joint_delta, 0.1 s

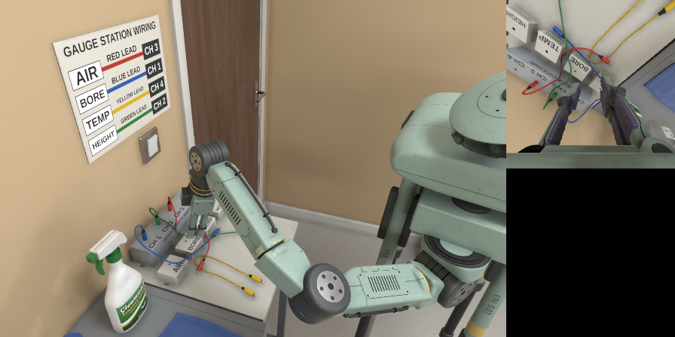R joints 31 103 64 73 -90 -102 -65, 447 -585 156, 1 -28 -96, 66 72 -20, 34. Torso joints 609. Base. Camera 933 -78 780, -70 -46 -54, -55 83 0

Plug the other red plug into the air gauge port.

R519518552451445479304510 B500500500
